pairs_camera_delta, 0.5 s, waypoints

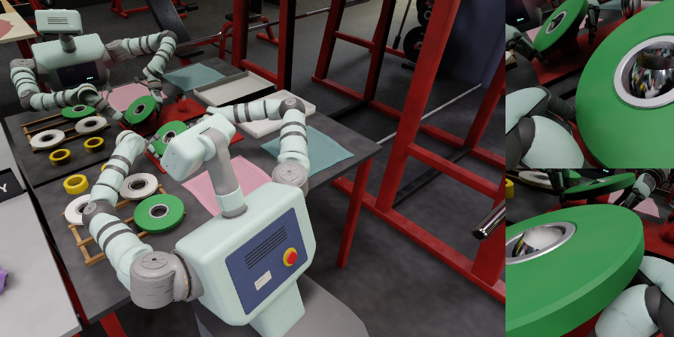R -272 -94 1408, -42 83 36, -49 -54 68, 46, tips 13 -1 105, 13 78 106, 5 36 58. L -374 -55 1361, 43 50 75, 53 53 -66, 39, tips 13 -6 106, 11 -79 106, 6 -37 56. Base. Camera 840, -1 -78 -63

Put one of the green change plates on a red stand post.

R: position x=+0 y=+0 z=+0 grip=-8 thumb thumb_x=+0 thumb_y=+5 thumb_z=-1 index index_x=+0 index_y=-8 index_z=+0 middle middle_x=+0 middle_y=+0 middle_z=+4 | L: position x=+1 y=-1 z=+0 rotation rx=-0.1 ry=+0.0 rz=+0.0 grip=-12 thumb thumb_x=+0 thumb_y=-7 thumb_z=-1 index index_x=+2 index_y=+10 index_z=+2 middle middle_x=+0 middle_y=-1 middle_z=-3 | base forward=+0 left=+0 turn_left=+0.0
